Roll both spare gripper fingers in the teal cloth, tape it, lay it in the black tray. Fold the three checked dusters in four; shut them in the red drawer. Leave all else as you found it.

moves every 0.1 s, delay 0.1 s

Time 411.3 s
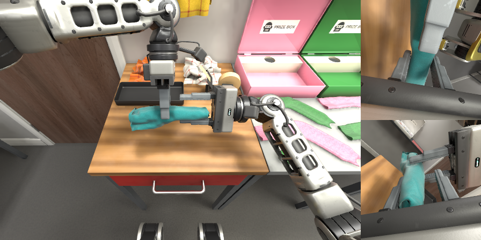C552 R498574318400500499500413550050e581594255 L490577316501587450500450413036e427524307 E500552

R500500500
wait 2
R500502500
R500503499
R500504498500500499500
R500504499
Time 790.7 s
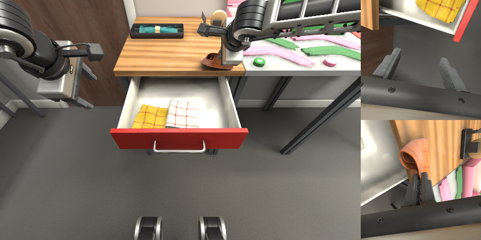C552 R533571377499573568499432573004e589509298 L439572331500590543501543410070e380509269 E500552

R494489497496500500500
R494489497496500500500e494490500
R494488497496500500500
R494488496495500500500
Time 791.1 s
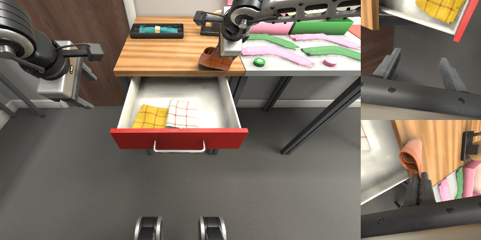C552 R530566376499577564499436577004e587506298 L439572331500590543501543410070e380509269 E500552

R494489495495500500500
R495490495495500499500
R496493495496500500500
R496499497496500500500
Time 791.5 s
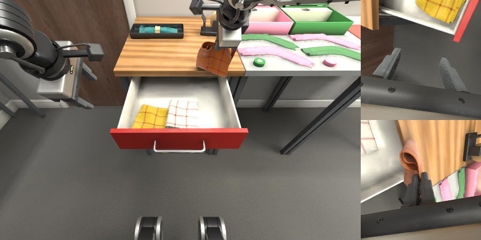C552 R528561373499581558498442581004e585503298 L439572331500590543501543410070e380509269 E500552

R498505499497500500500
R499510501498500500500
R500512501498500500500
R500513501497500500500
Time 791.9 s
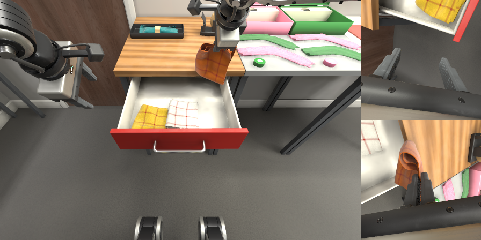C552 R527564373499584555499445584004e583503299 L439572331500590543501543410070e380509269 E500552

R500512501
R500512501498500500500
R500513502
R499513502499500500500
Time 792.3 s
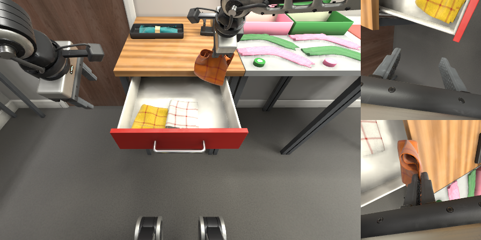C552 R527569374499586552499448585004e582506300 L439572331500590543501543410070e380509269 E500552

R499513502499500500500
R500513502
R500513502499500500500
R500513502498500500500
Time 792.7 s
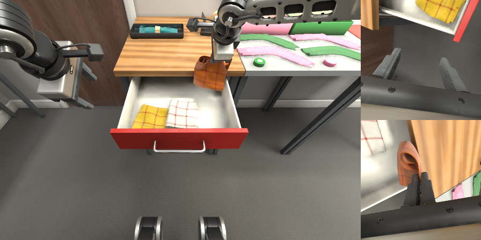C552 R527575375499586551499449586004e581509302 L439572331500590543501543410070e380509269 E500552

R500512502
R500507501
hold
hold
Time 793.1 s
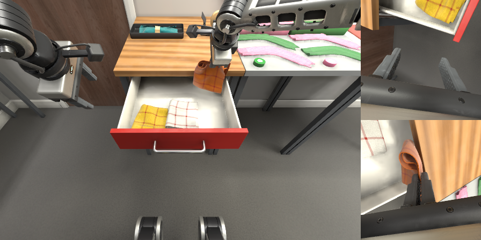C552 R527579375499587550499450587004e580512303 L439572331500590543501543410070e380509269 E500552

hold
hold
hold
hold
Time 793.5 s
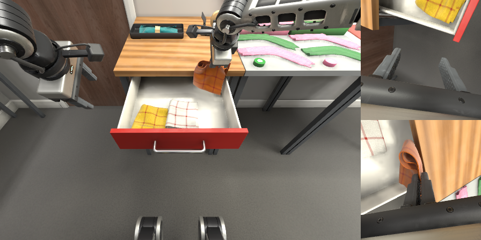C552 R527579375499587550499450587004e580512303 L439572331500590543501543410070e380509269 E500552

hold
hold
hold
hold
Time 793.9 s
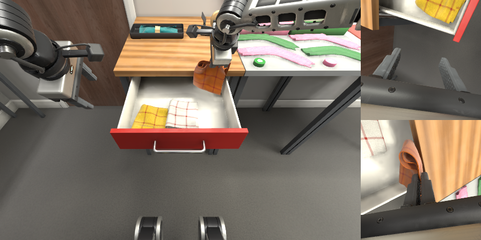C552 R527579375499587550499450587004e580512303 L439572331500590543501543410070e380509269 E500552

hold
hold
R500501501
R501505501
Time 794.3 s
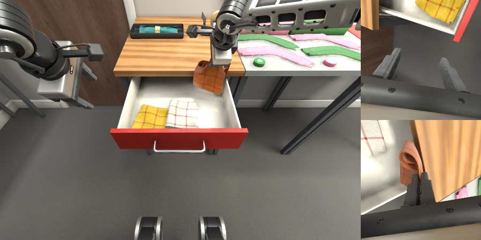C552 R527579375499587550499450587004e580512303 L439572331500590543501543410070e380509269 E500552

R501510501499500500500
R502513501
R501513501
R501513501
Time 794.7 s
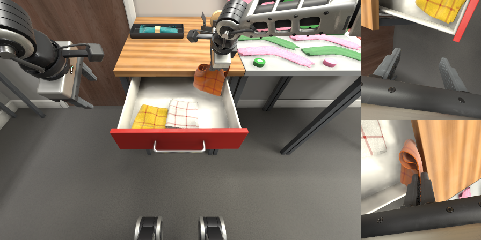C552 R528583376499587549499451587004e580514303 L439572331500590543501543410070e380509269 E500552

R501512501499501500500
R502512501
R501511499e498502501
R501510497499500500500
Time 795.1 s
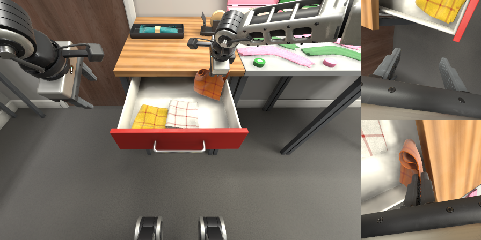C552 R528589376500588548499452588004e579517304 L439572331500590543501543410070e380509269 E500552

R500508495
R501509493498500500500
R501508492498500500500
R500507492498500500500
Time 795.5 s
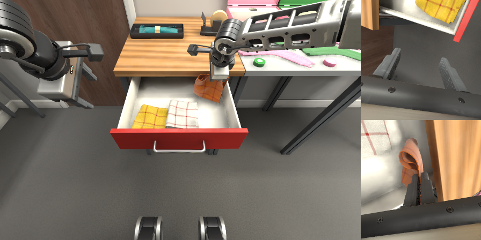C552 R528593374500588547499453588004e579517304 L439572331500590543501543410070e380509269 E500552

R500507491498500500500
R500507491498500500500
R500506491498500500500
R500505490498500500500
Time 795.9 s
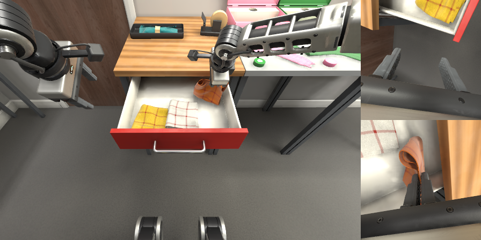C552 R528596370500590544499456590004e580518304 L439572331500591543501543410070e380509269 E500552

R500505490498500500500
R500505490498500500500
R501505490498500500500
R501505490498500500500
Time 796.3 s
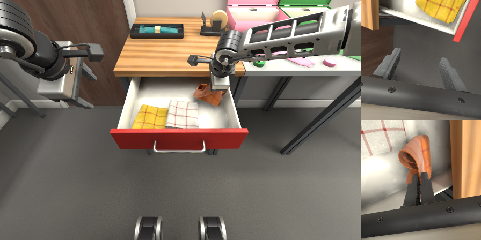C552 R528598366500591542499458591004e581519303 L439572331500590543501543410070e380509269 E500552

R500506491498500500500
R499506491498500500500
R500506491498500500500
R500506491497500500500
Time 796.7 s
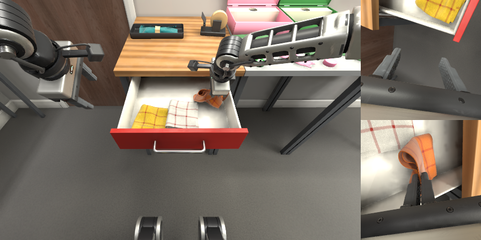C552 R528600362500592540499460592004e582519303 L439572331500590543501543410070e380509269 E500552

R500507491497500500500
R500507491498500500500
R500507492498500500500
R500507492497500500500
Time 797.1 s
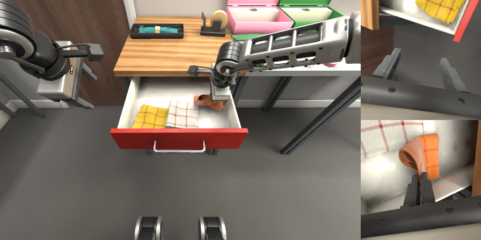C552 R528603358500593537499463593004e583520303 L439572331500590543501543410070e380509269 E500552

R500507491497500500500
R500508491497500500500
R500509491496500500500
R500509491495500500500
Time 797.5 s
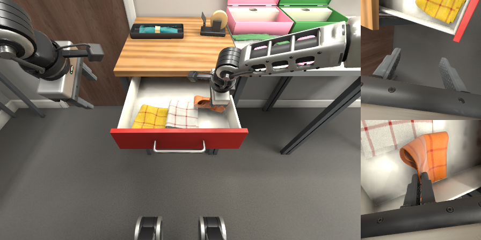C552 R528607354500595531499468595004e583522303 L439572331500590543501543410070e380509269 E500552

R500509491495500500500
R500509491495500500500
R500509492495500500500
R500509492495500500500
